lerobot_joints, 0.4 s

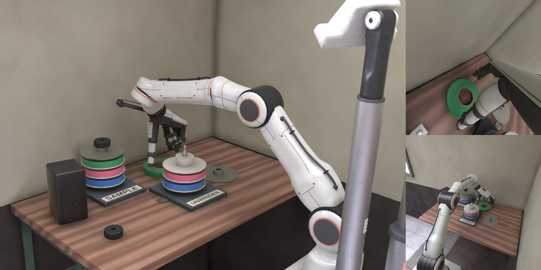R joints -6 38 63 -63 87 60, 781 -53 62, -1 0 -100, 34 -94 0, 136, tips 21 -16 175, 34 149 177, 9 149 178, -14 57 93, -30 55 84. Torso joints 320. Base. Camera -502 1082 757, 65 -68 -34, -71 -70 2
{"j1.pos": -5.6, "j2.pos": 37.9, "j3.pos": 63.1, "j4.pos": -62.8, "j5.pos": 86.6, "j6.pos": 59.9, "grip.pos": 100, "thumb_x.pos": 21.4, "thumb_y.pos": -15.7, "thumb_z.pos": 175.2, "index_x.pos": 33.7, "index_y.pos": 148.6, "index_z.pos": 177.0, "middle_x.pos": 9.1, "middle_y.pos": 148.9, "middle_z.pos": 178.0, "ring_x.pos": -13.8, "ring_y.pos": 57.3, "ring_z.pos": 93.5, "little_x.pos": -30.1, "little_y.pos": 55.3, "little_z.pos": 84.5, "t1.pos": 319.8, "forward.pos": 0.0, "left.pos": 0.0, "turn_left.pos": 0.0}

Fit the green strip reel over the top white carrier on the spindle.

{"j1.pos": -5.7, "j2.pos": 37.7, "j3.pos": 64.2, "j4.pos": -62.6, "j5.pos": 85.2, "j6.pos": 61.1, "grip.pos": 100, "thumb_x.pos": 21.4, "thumb_y.pos": -16.0, "thumb_z.pos": 175.3, "index_x.pos": 34.1, "index_y.pos": 148.8, "index_z.pos": 176.8, "middle_x.pos": 9.4, "middle_y.pos": 149.3, "middle_z.pos": 178.1, "ring_x.pos": -13.9, "ring_y.pos": 57.3, "ring_z.pos": 93.5, "little_x.pos": -30.5, "little_y.pos": 55.6, "little_z.pos": 84.4, "t1.pos": 319.8, "forward.pos": 0.1, "left.pos": 0.0, "turn_left.pos": 0.0}
